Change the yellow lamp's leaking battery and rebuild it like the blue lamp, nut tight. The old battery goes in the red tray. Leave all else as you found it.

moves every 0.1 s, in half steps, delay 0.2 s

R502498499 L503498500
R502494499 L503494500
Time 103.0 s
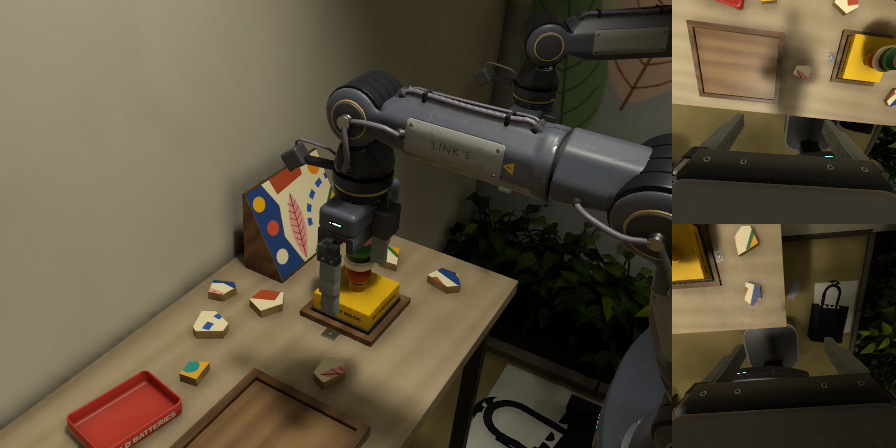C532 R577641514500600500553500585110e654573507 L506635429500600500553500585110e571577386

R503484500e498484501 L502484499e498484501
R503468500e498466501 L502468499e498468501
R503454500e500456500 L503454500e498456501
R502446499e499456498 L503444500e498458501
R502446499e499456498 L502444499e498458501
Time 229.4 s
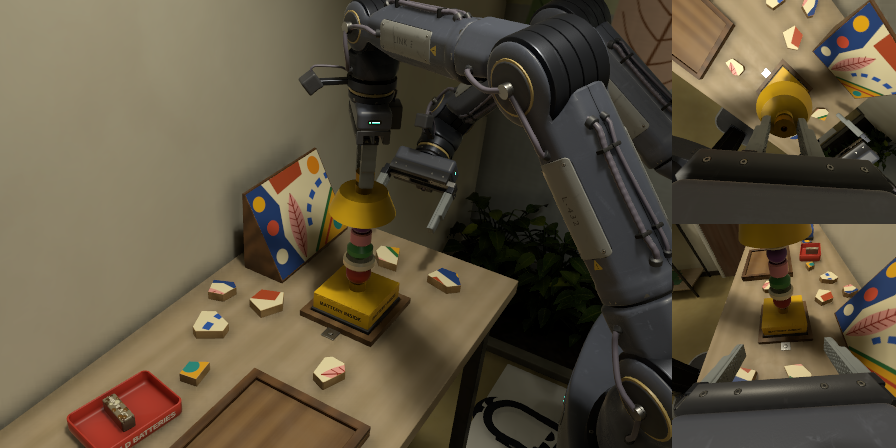C532 R530666516456556430416501554110e585577511 L511630487500600499472500596036e550561420

L500498497501386502500
L500498497500386500500
L500498497500386500500
L502500499500386500500
L503498497501390502464
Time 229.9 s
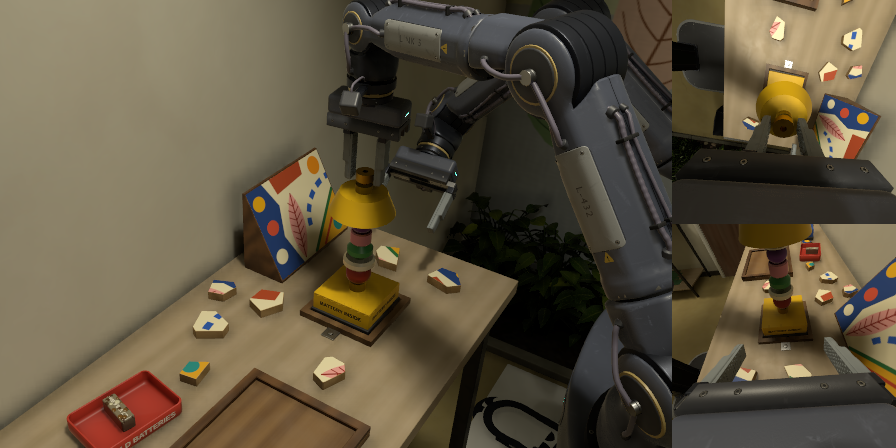C532 R529666516456556430416501554110e585577511 L511630487500600499403500525036e555560423

L502498496501410502500
L500498497500438500500
L500500497500488500500
L500500497500536500500
L499500498500576500500
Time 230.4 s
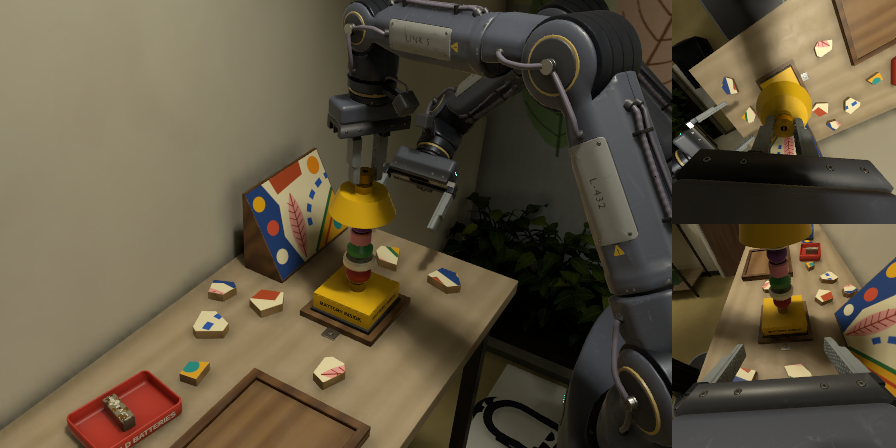C532 R530666516456556430416501554110e585577511 L511630487500600500409500459026e559560426

L499500498500602500500
L500500497500612500500
L500500497500618500500
L500500497500618500500
L500500497500612500500
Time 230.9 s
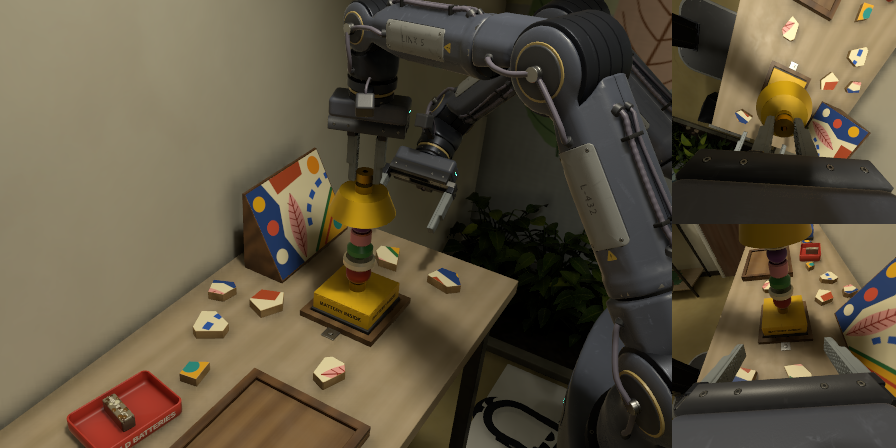C532 R529666517456556430416501554110e585577511 L511630487500600500411500546026e554560422

L500500497500614500500
L500500497500614500500
L500500497500614500500
L500500497500612500500
L500500497500614500500
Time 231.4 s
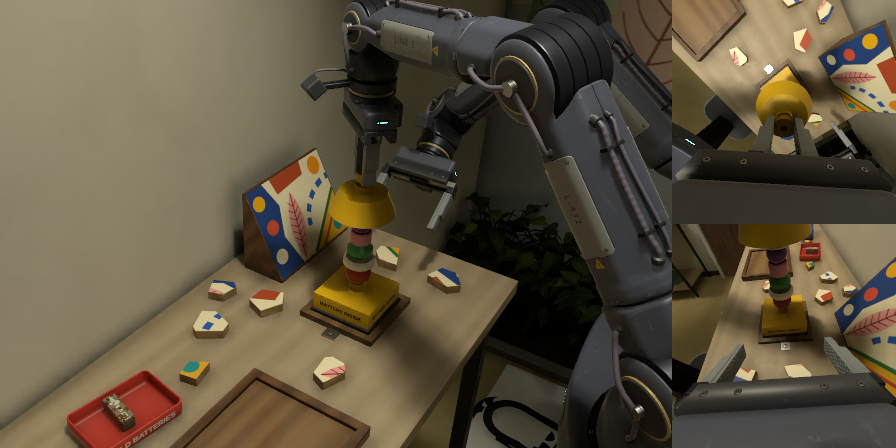C532 R530666517456556430416501554110e585577511 L511630487500600500494500600026e549561419

L500500497498614501500
L502500496498616501500
L502500496498616501500
L500500494498614501500
L500500494498614501500
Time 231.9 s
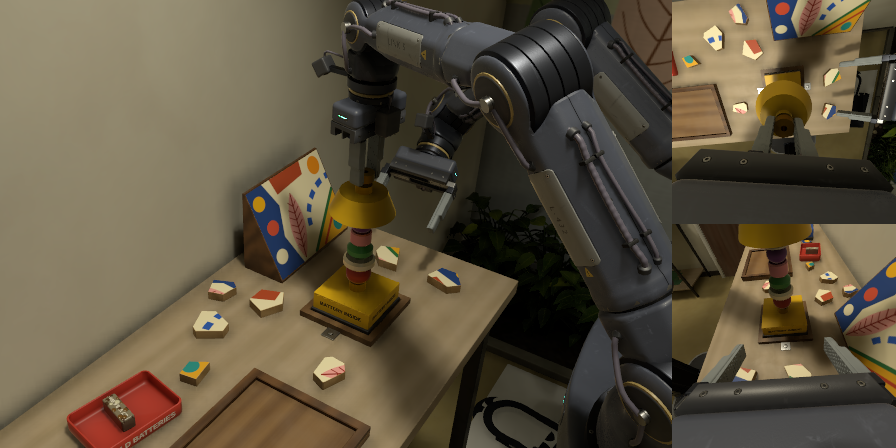C532 R529666517456556430416501554110e585577511 L511630488500600500577500564026e545562417

L499500496498614501500
L499500496498616501500
L499500496498616501500
L499500496498612501500
L499500496498614501500
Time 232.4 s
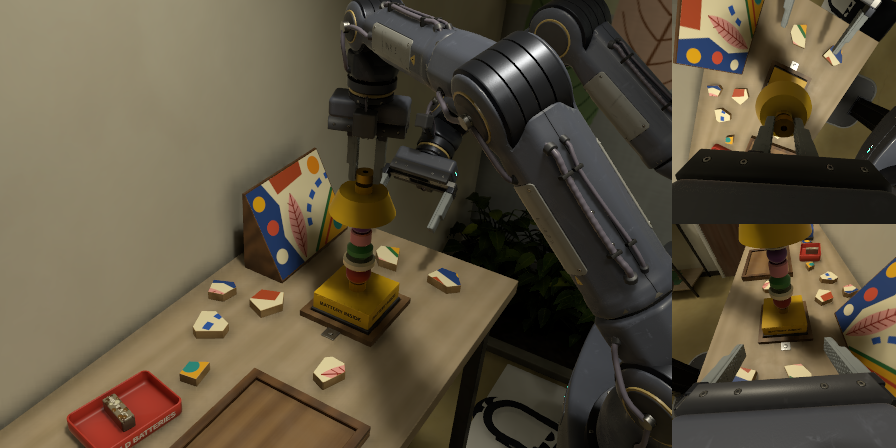C532 R530666517456556430416501554110e585577511 L511630488500600500591500458026e539565414

L499500496498616501500
L499500496498614501500e476518494
L499500496500614500500
L499500496500616500500
L497500497498610501510
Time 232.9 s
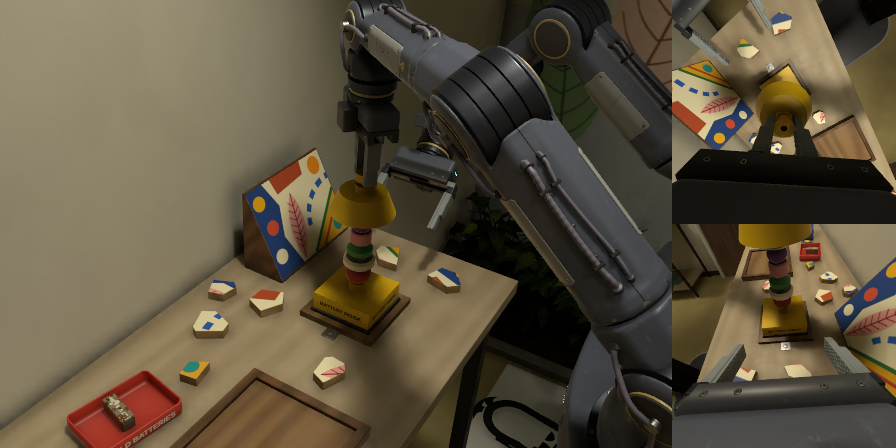C532 R530666517456556430416501554110e585577511 L511630487500600500520500402026e535568412

L497500497500590500500
L497500497500568500500
L499500496501536502500
L499500496501512502500
hold
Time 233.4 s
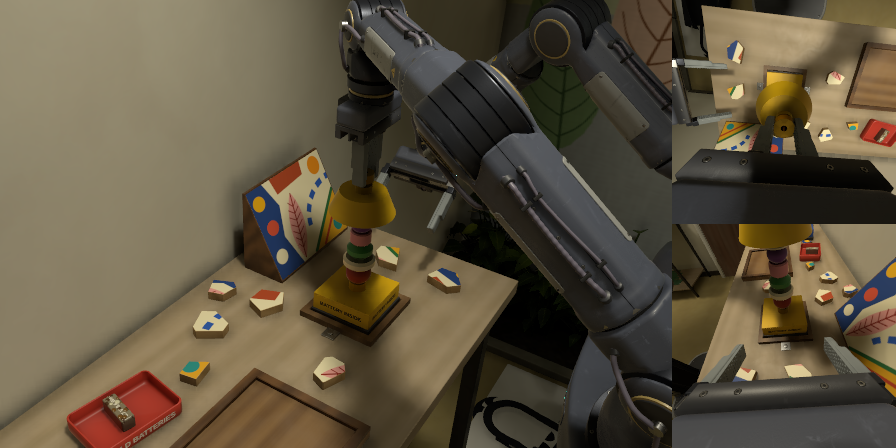C532 R530666517456556430416501554110e585577511 L511630487500600500442500419026e530571411

hold
hold
hold
L502498499500500500500
hold
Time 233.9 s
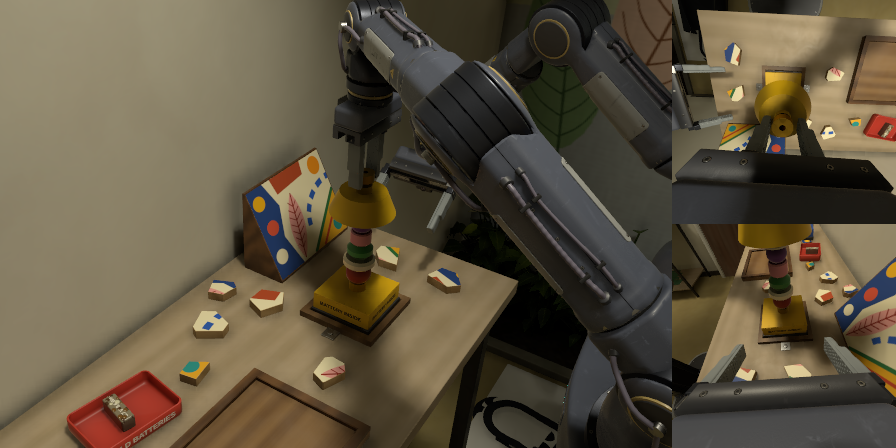C532 R529666516456556430416501554110e585577511 L511630487500600500442500419036e530571411

hold
hold
L502498499500476500500
L502498499500450500500
L503498497500420500500
L503498497500400500500
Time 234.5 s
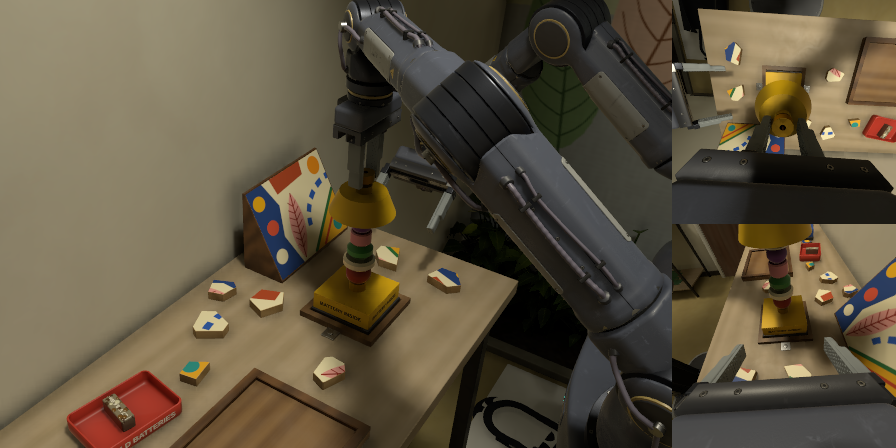C532 R529666516456556430416501554110e585577511 L511630487500600500446500416036e531571411

L502498499501388502500
L502498499501386502500
L503498497500386500500
L500498497500386500500
L500498497500384500500
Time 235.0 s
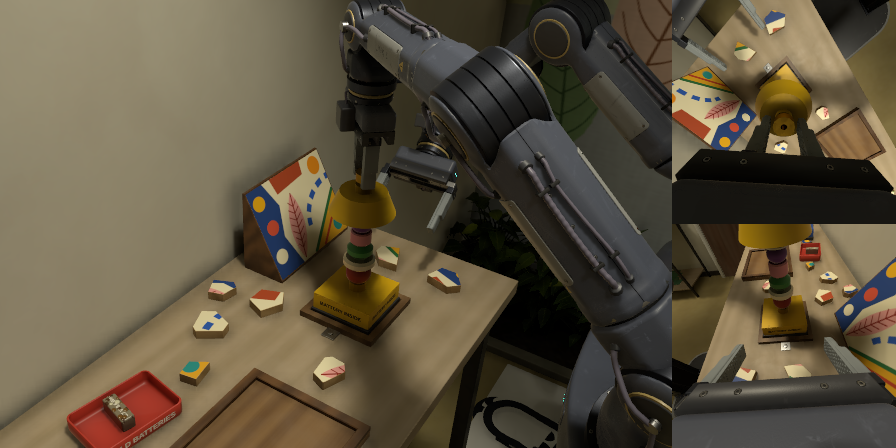C532 R530666516456556430416501554110e585577511 L511630487500600500540500408036e536567413

L500500497500386500500
L502500499500386500500
L502498499501384502500e512496508
L503498497501384502500
L502498496500388500500
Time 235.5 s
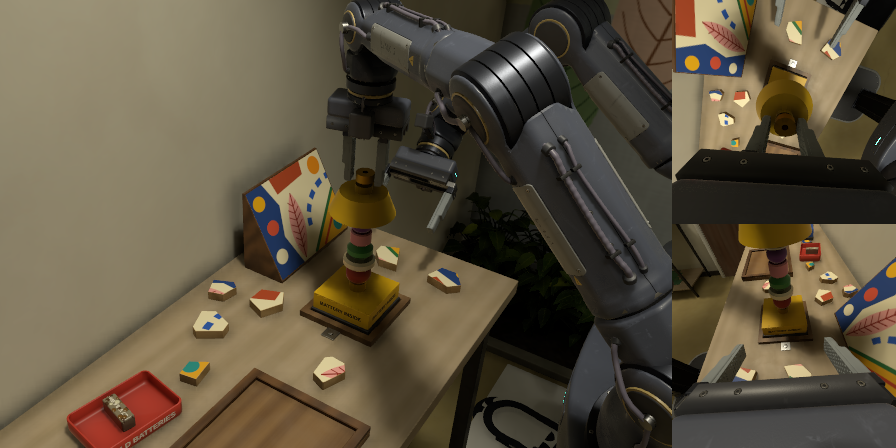C532 R529666516456556430416501554110e585577511 L511630487500600499599500488036e540564415

L502498499500386500500
L502498499500384500500
L503500497501384502500
L502500496501386502500
L500498497503388500500
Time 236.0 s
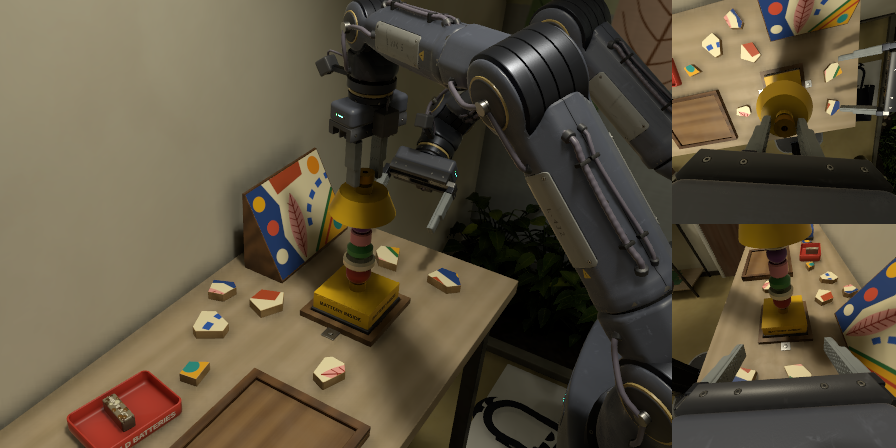C532 R529666516456556430416501554110e585577511 L511630487500600499561501580036e546562417

L500498497502384499500
L500498497500384500500
L502498499500384500500
L502498499501386502500
L502500496501388502500
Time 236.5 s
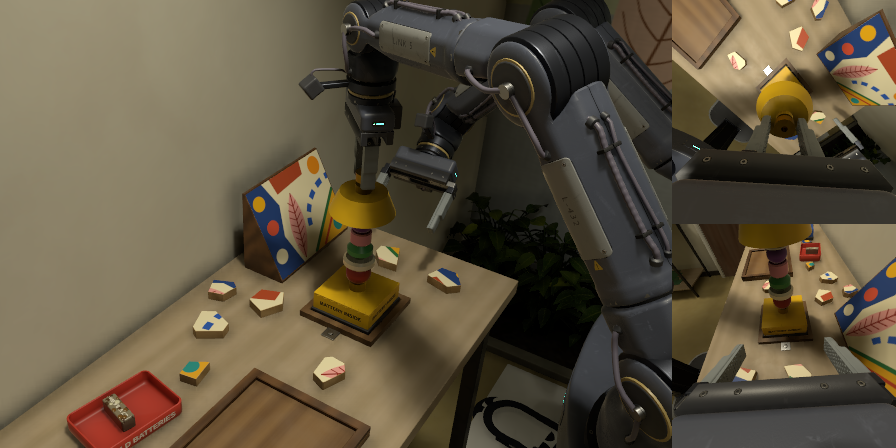C532 R529666516456556430416501554110e585577511 L511630487500600500462500593036e551561420

L502500496500386500500
L502498499500386500500
L502498499500384500500
L500498497501392502464
L500500497501408502500
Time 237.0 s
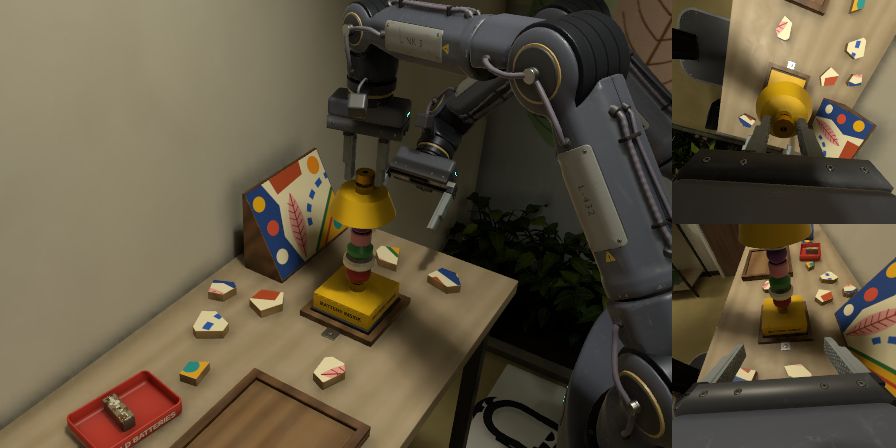C532 R529666516456556430416501554110e585577511 L511630487500600499403500525036e556560423

L502500499500436500500
L500500497500486500500
L499498496500534500500
L499498496500576500500
L499500496500602500500
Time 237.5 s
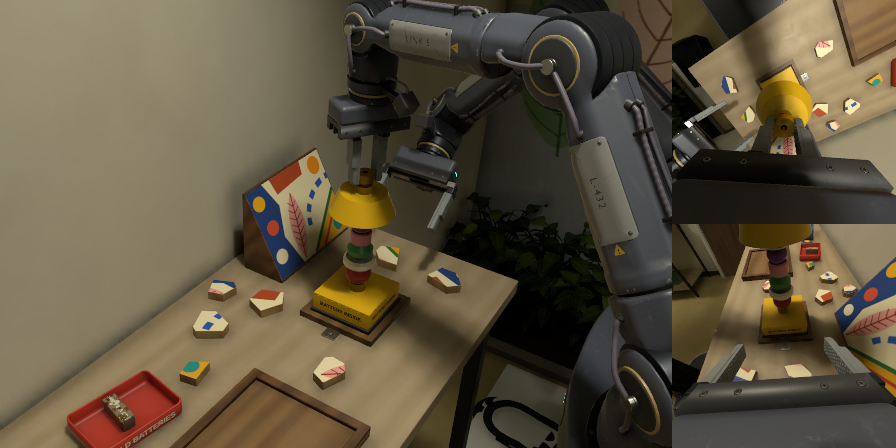C532 R530666517456556430416501554110e585577511 L511630487500600500406500465026e559560426

L499500496500614500500
L499500496500614500500
L499500496500614500500
L499500496500618500500
L499498496500616500500
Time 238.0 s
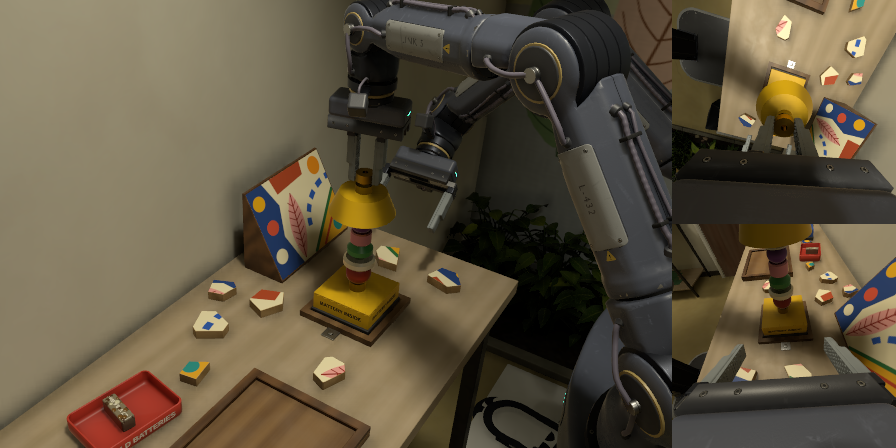C532 R530666517456556430416501554110e585577511 L511630487500600500410500545026e555560423

L499498496500614500500
L499498496500614500500
L499498496500616500500
L499498496498614501500
L499498496498614501500
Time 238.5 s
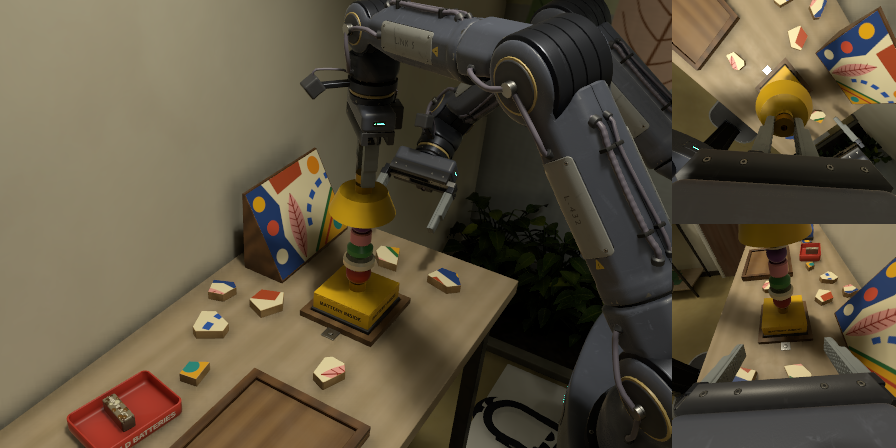C532 R530666517456556430416501554110e585577511 L511630487500600500494500600026e549561419

L499498496498614501500
L499498496498614501500
L499498496498616501500
L499498496498614501500
L500498497498614501500
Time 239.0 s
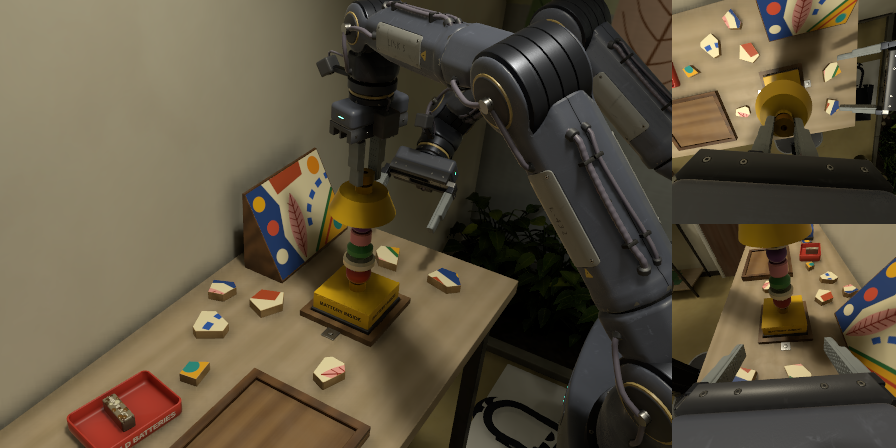C532 R530666517456556430416501554110e585577511 L511630487500600500588500547026e543563415

L500498497498614501500e474516494
L500498497500614500500
L500498497500616500500
L500498497500616500500
L500498497500614500500
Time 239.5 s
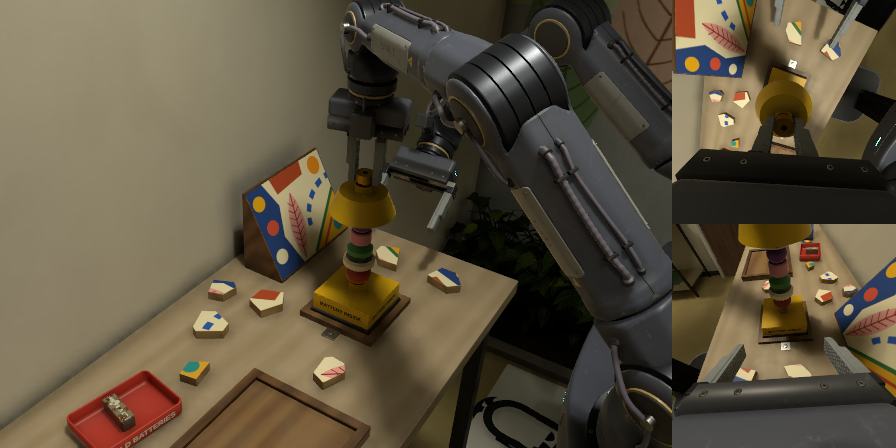C532 R529666517456556430416501554110e585577511 L511631487500600500591500458026e538565413

L500498497500612500500
L500498497500616500500
L500498497500616500500
L500498497498612501510
L500498497498592501500
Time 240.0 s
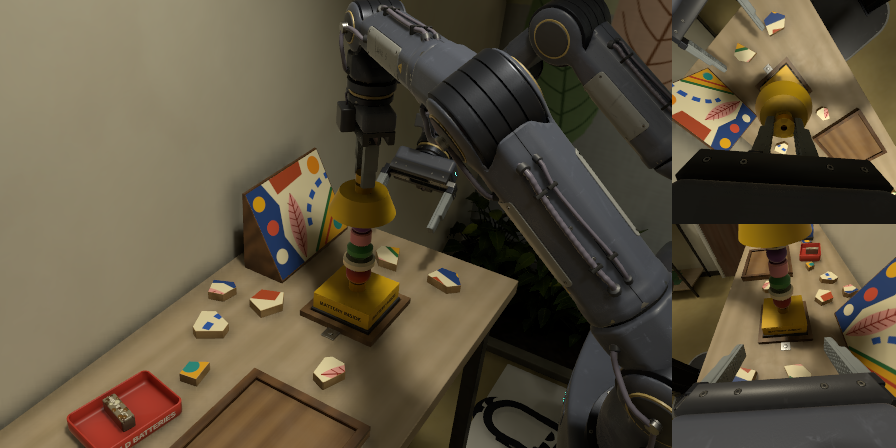C532 R530666517456556430416501554110e585577511 L511631487500600500500500400026e532569412

L500498497500564500500
L499498496500536500500
hold
L503500497
hold
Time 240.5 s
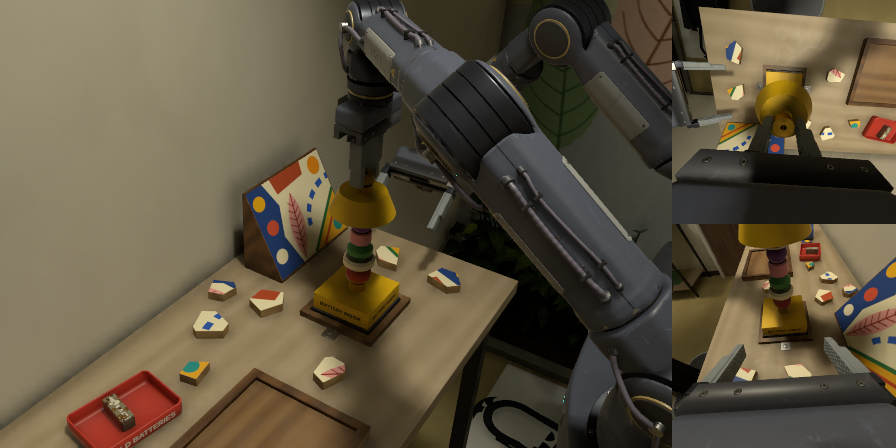C532 R529666516456556430416501554110e585577511 L511630487500600500442500419036e530571411

hold
hold
L502498499500478500500
L502498499500450500500
L502498499500420500500
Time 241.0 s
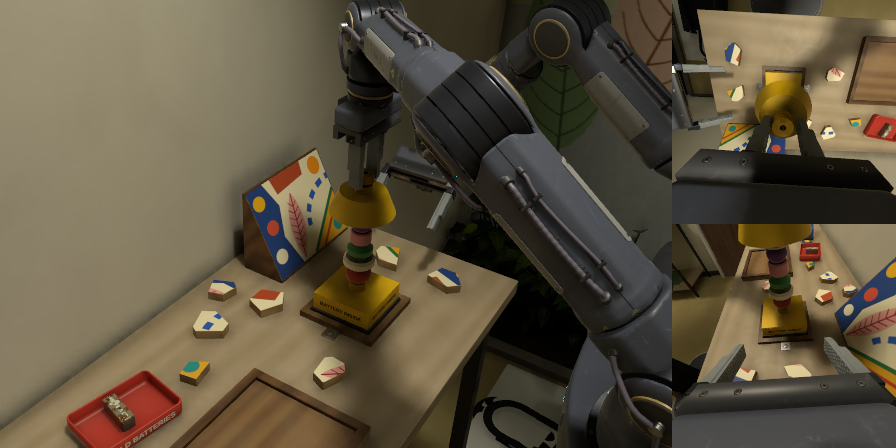C532 R529666516456556430416501554110e585577511 L511631487500600500446500416036e531571411

L500498497500398500500
L503498497501388502500
L503498497501386502500
L503498497500384500500e511494507
L500498497500384500500
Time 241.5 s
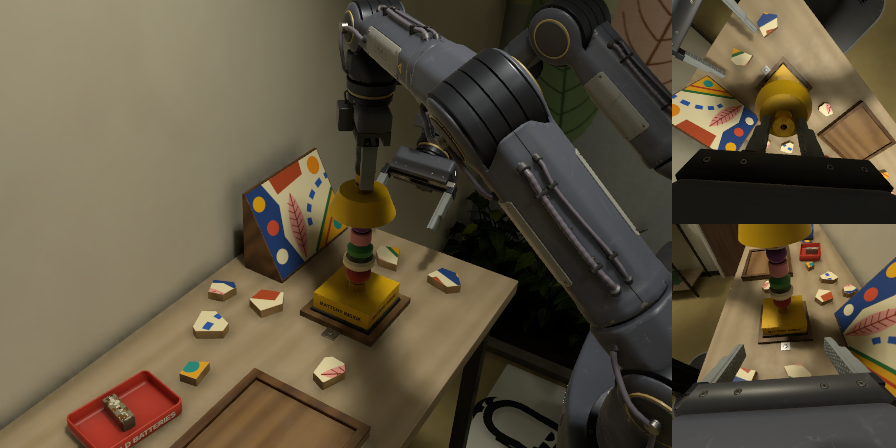C532 R529666516456556430416501554110e585577511 L511631487499600500530500405036e535567412

L500500497500384500500
L502498499500386500500
L502498499500386500500
L500498497501386502500
L500500497501388502500
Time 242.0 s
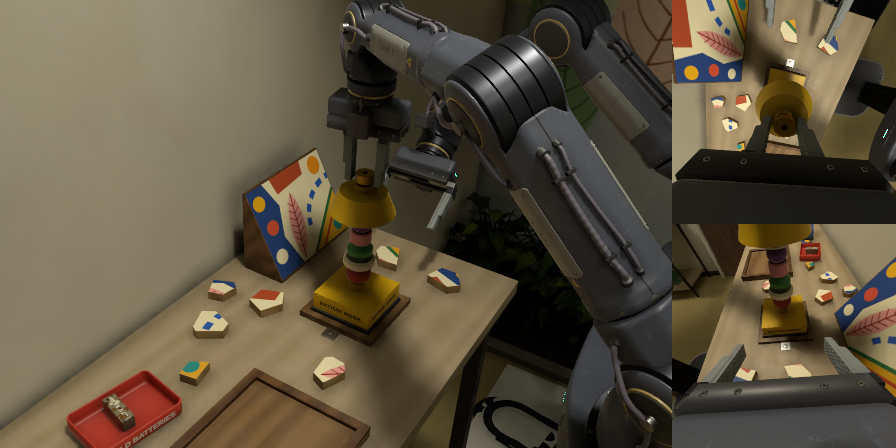C532 R530666516456556430416501554110e585577511 L511631487500600499598500479036e539565414

L502500496500386500500
L502498499502386499500
L502498499501386502500
L502498499500388500500
L503498497500386500500
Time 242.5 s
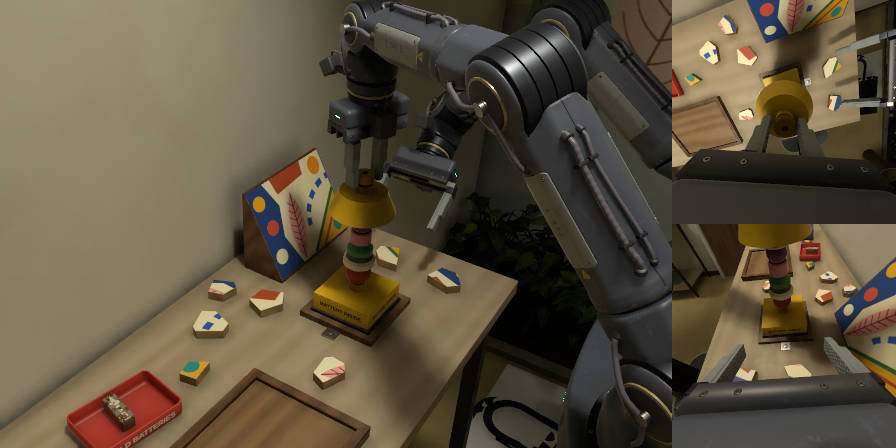C532 R529666516456556430416501554110e585577511 L511631487500600500569501573036e544562417

L502498496500386500500
L502498496501386502500
L502498499501384502500
L502498499501384502500
L500500497502388499500
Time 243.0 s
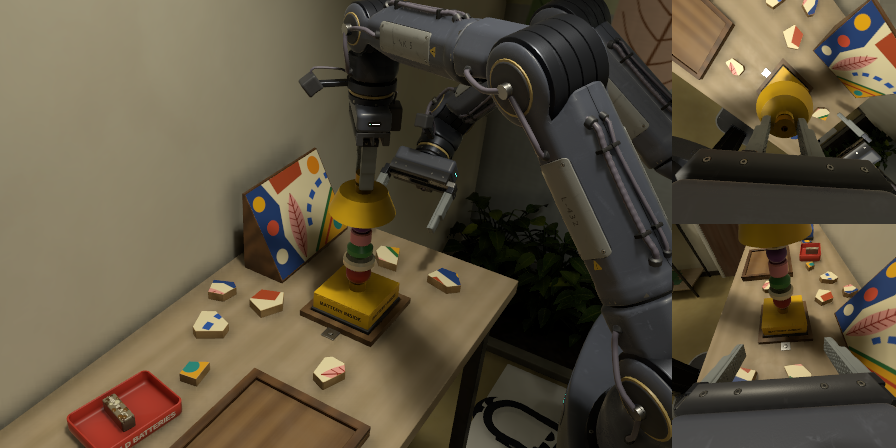C532 R530666516456556430416501554110e585577511 L511630487499600500472500596036e550561420

L500500497502388499500
L500500497500384500500
L502498499501386502500
L503498497501384502500
L502498496500390500464
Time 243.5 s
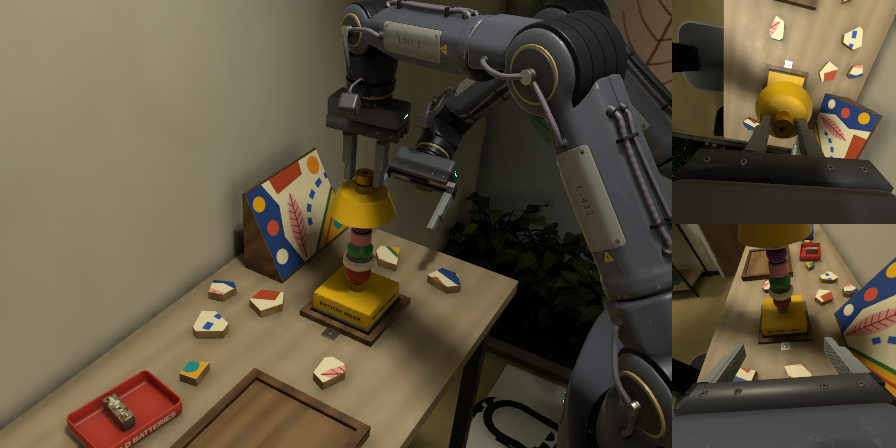C532 R529666516456556430416501554110e585577511 L511631487500600500406500535036e554560423

L502498499500410500500
L502498499500438500500
L500500497500486500500
L500500497500534500500
L499500496500576500500
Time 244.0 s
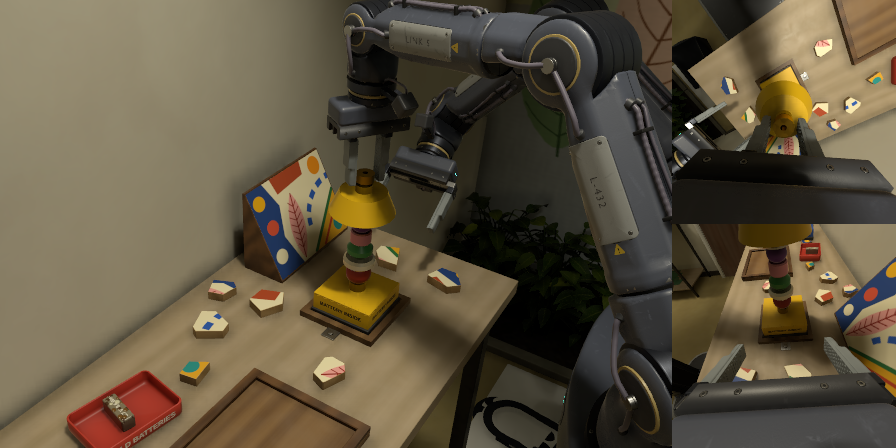C532 R530666517456556430416501554110e585577511 L511631487500600500408500462028e559560426

L499500496500604500500
L499500496500614500500
L499500496500612500500
L499500496500614500500
L499500496500616500500e469506482
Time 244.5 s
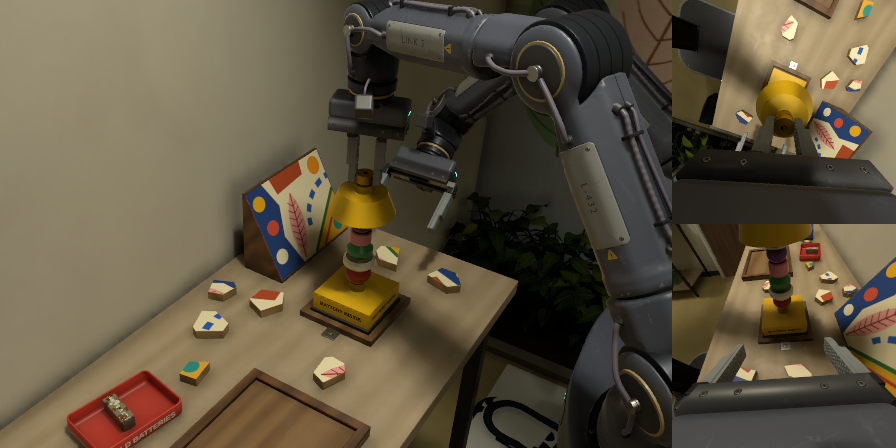C532 R530666517456556430416501554110e585577511 L511631487500600500411500545026e555560423

L499498496500614500500
L499498496500614500500
L499498496500614500500
L499498496500616500500
L499498496500614500500
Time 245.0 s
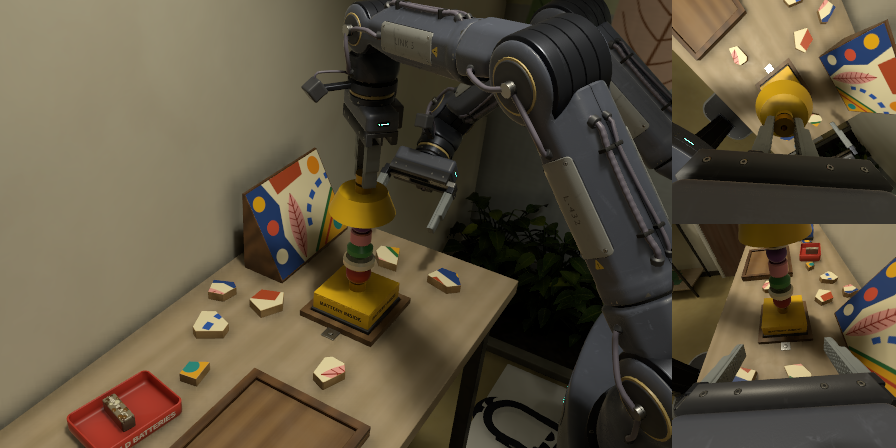C532 R530666517456556430416501554110e585577511 L511631487500600500494500600026e548561419

L499498496498616501500
L497498497498614501500
L497498497498612501500
L499498496498614501500
L500498497500614500500
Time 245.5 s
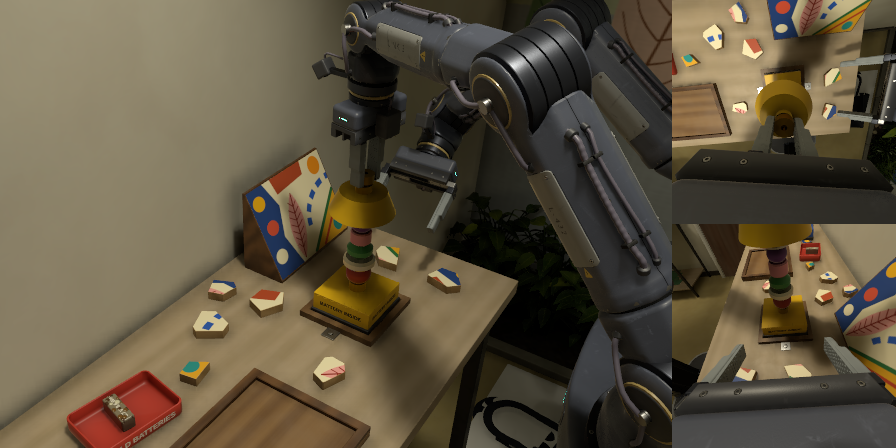C532 R530666516456556430416501554110e585577511 L511631487500600500577500564026e544562416

L499498498500614500500
L500498497500616500500
L500498497500614500500
L500498497500616500500
L500498497500614500500
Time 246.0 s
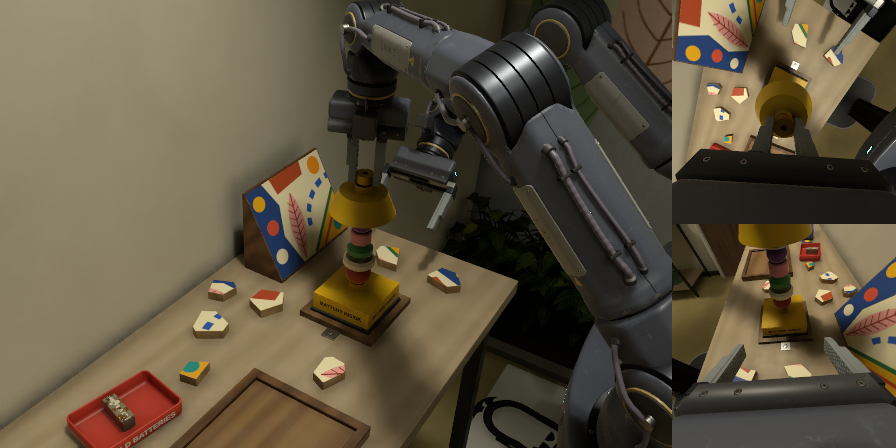C532 R530666516456556430416501554110e585577511 L511631487500600500594500467026e539565414

L500498497500616500500
L500498497498614501500
L500498497498614501500
L500498497500614500500
L500498497500612500510
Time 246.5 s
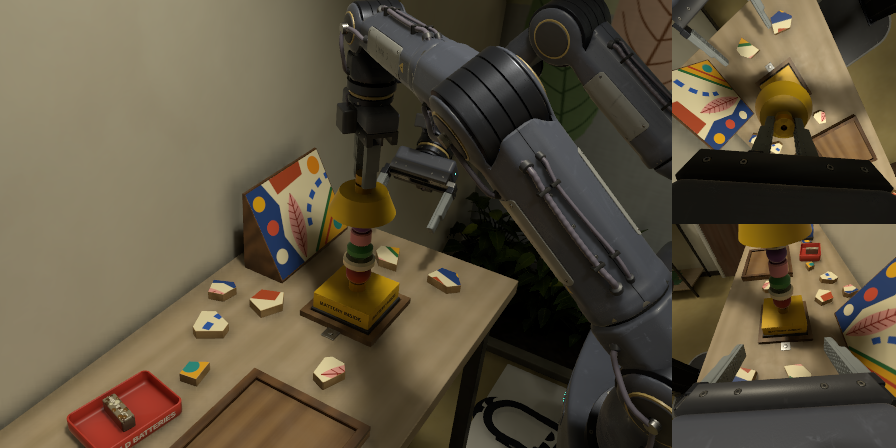C532 R529666517456556430416501554110e585577511 L511631487500600500520500402026e534568412

L500498497500592500500
L500498497500568500500e483516499
L503500497500536500500
hold
L503498497
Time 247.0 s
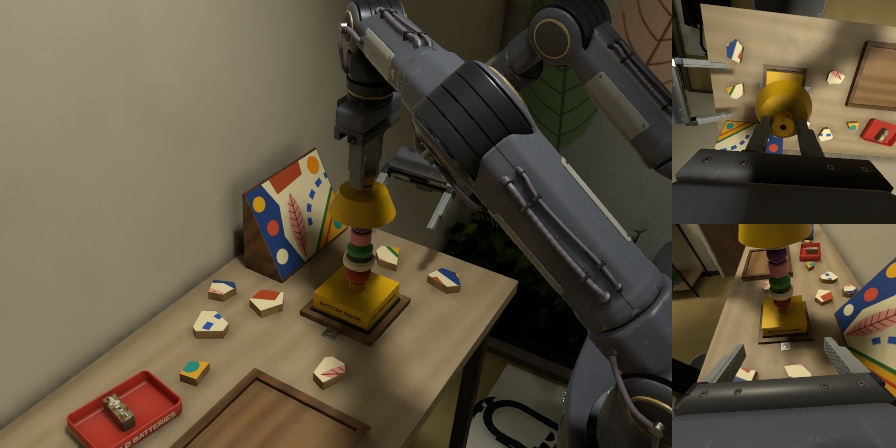C532 R529666516456556430416501554110e585577511 L511631487500600500442500418036e530571411

hold
hold
hold
L502500499500478500500
L502500499500452500500
L502498499500424500500
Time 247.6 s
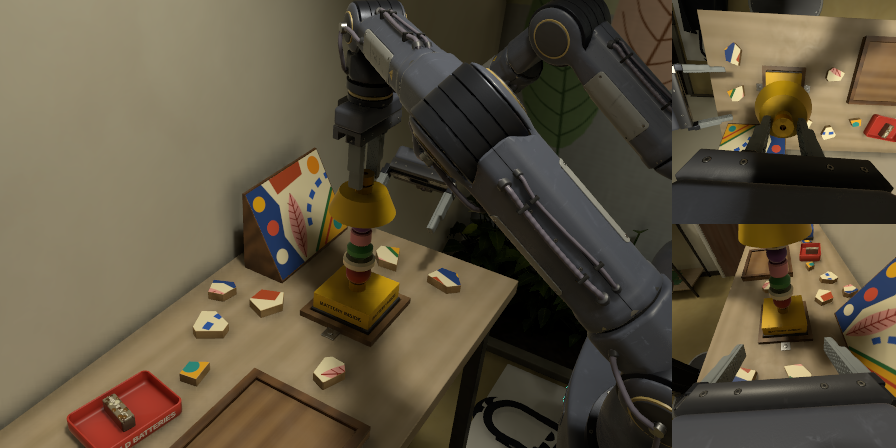C532 R529666516456556430416501554110e585577511 L511631487500600500442500419036e530571411

L500498497500404500500
L500498497501394502500
L503498497501392502500
L503498497500390500500
L502498499500388500500
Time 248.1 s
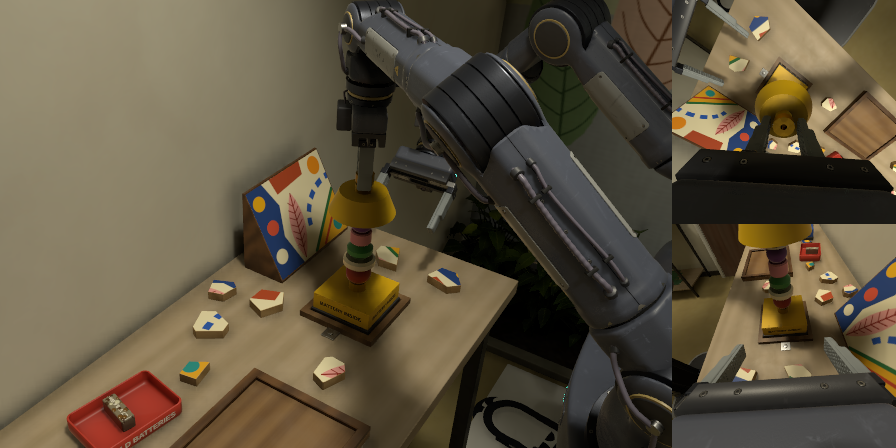C532 R529666516456556430416501554110e585577511 L511631487500600500517500401036e534568412

L500498497500388500500
L500498497500388500500
L500498497500390500500
L502500499501390502500
L503500497501388502500
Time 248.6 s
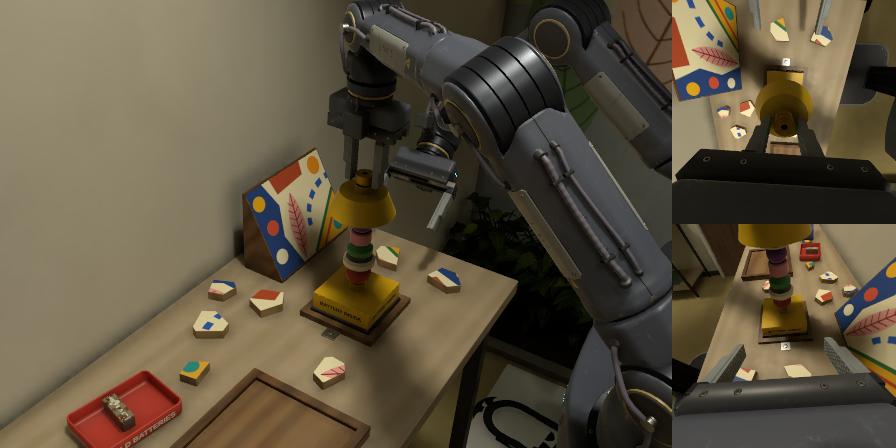C532 R529666516456556430416501554110e585577511 L511631487500600500588500452036e538565414

L503498497500388500500
L502498499502390499500
L500498497502392499500
L500498497500392500500
L502498499500388500500
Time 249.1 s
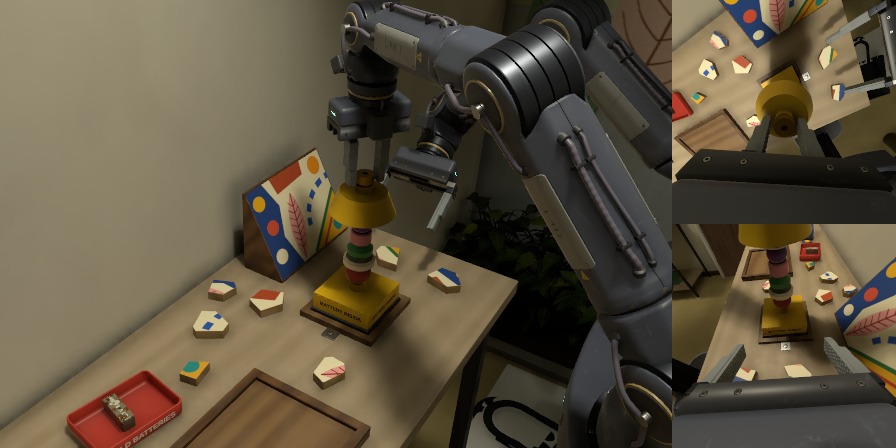C532 R530666517456556430416501554110e585577511 L511631487500600500583500556036e544562416

L503500497500392500500e512498508
L502500496500390500500
L500498497501392502500
L502498499501392502500
L502498499500390500500
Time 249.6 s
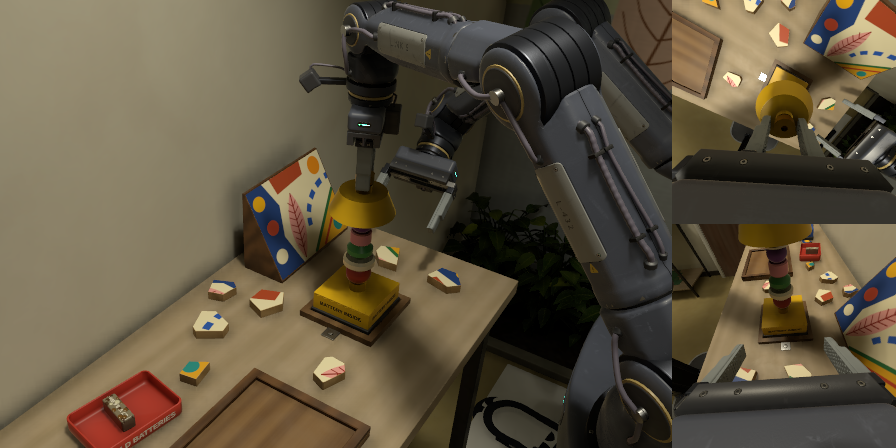C532 R530666516456556430416501554110e585577511 L511631487500600500507500600036e547561418

L500498497500390500500
L500498497500388500500
L502500496501390502500
L503500497501392502500
L502498499500396500464
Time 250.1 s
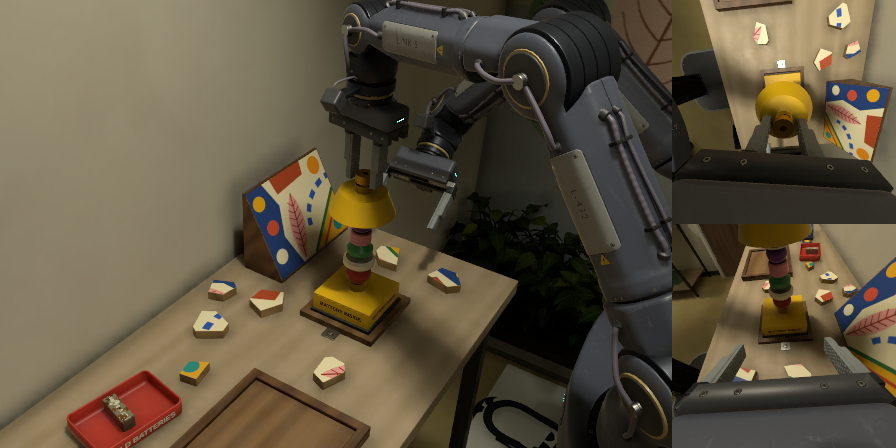C532 R529666517456556430416501554110e585577511 L511631487500600500415500552036e554560422

L500498497500410500500
L500498497500440500500
L502500496500488500500
L500500497500530500500
L500500497500568500500
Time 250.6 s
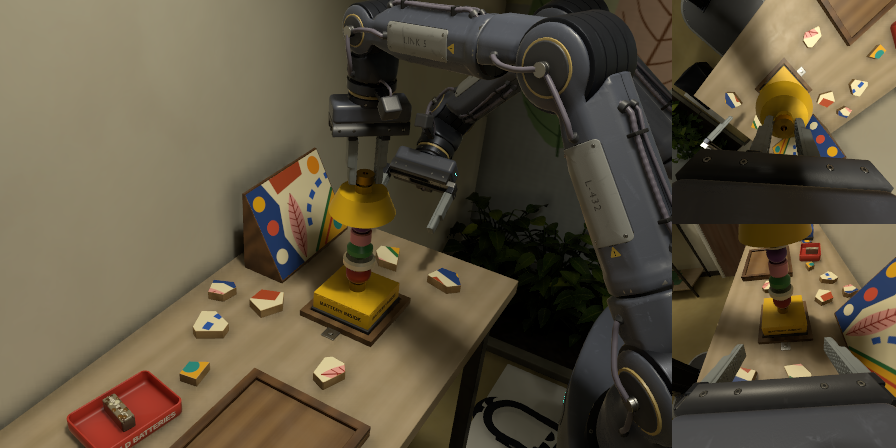C532 R530666517456556430416501554110e585577511 L511631487500600500401500483028e558560425

L500500497500592500500
L500500497500604500500
L500500497500604500500
L500500497500604500500
L500500497500606500500
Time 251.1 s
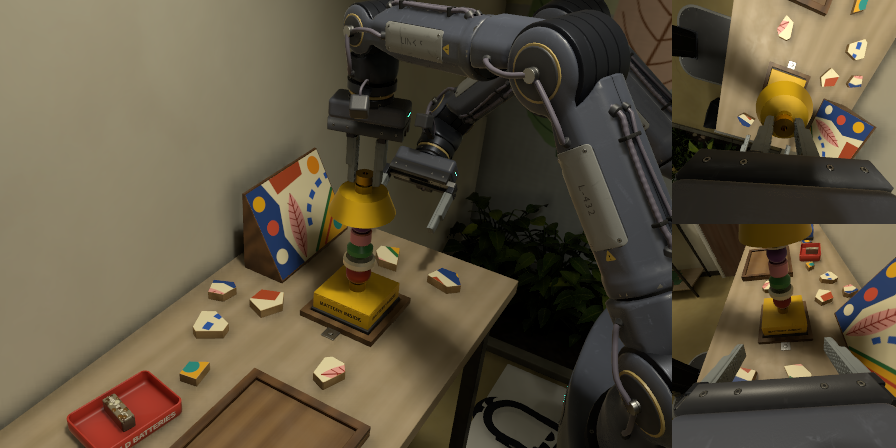C532 R530666517456556430416501554110e585577511 L511631487500600500413500549028e554560422

L500500497500604500500
L500500497500602500500
L500500497499604498500
L500500497499604498500
L500500497500606500500
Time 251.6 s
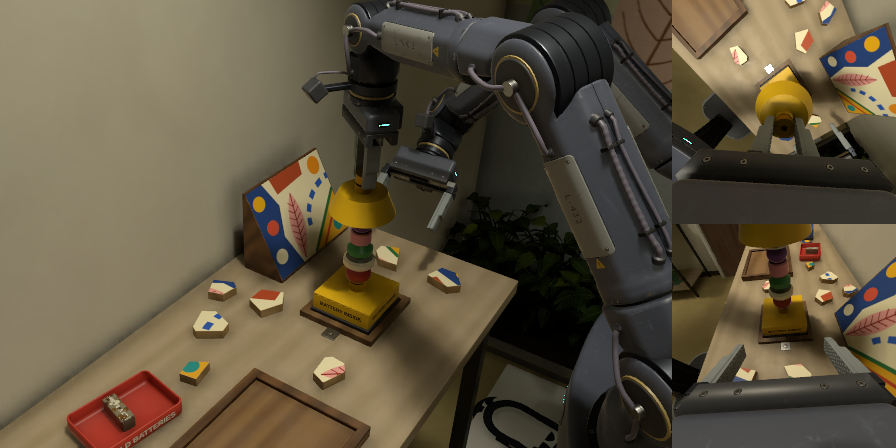C532 R530666517456556430416501554110e585577511 L511631487499600500480500598028e549561419

L500500497500606500500
L500500497500604500500
L500500497500602500500
L499500496500604500500
L499500496500606500500
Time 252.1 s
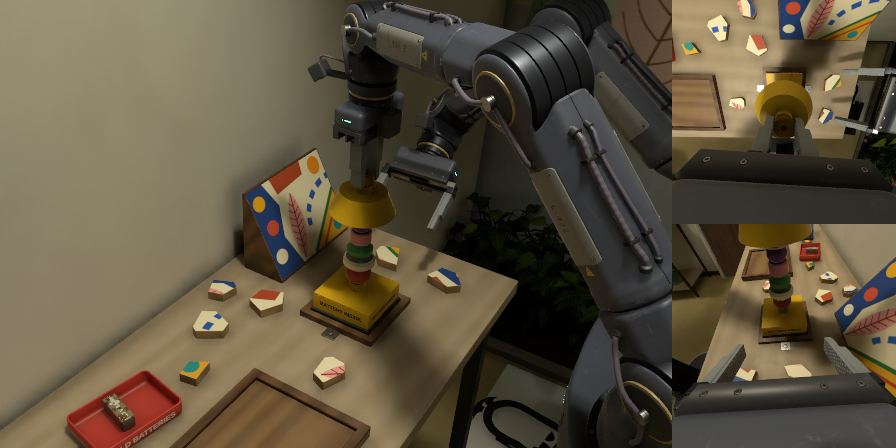C532 R530666517456556430416501554110e585577511 L511631487500600500568500574028e544562417

L499500496498602501500
L499500496498598501500
L499500496500584500500
L499500496500562500500e482512494
L499500496500536500500
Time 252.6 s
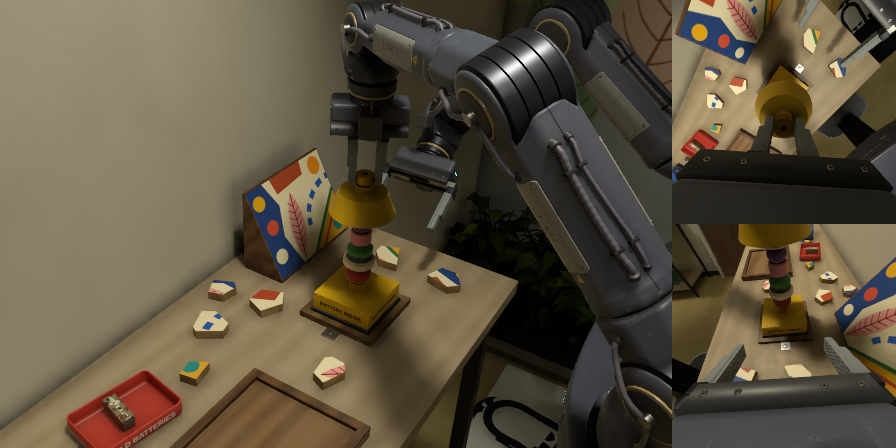C532 R530666517456556430416501554110e585577511 L511631487500600500598500482028e539565414

hold
hold
hold
L499500496500516500500
L499500496500534500500
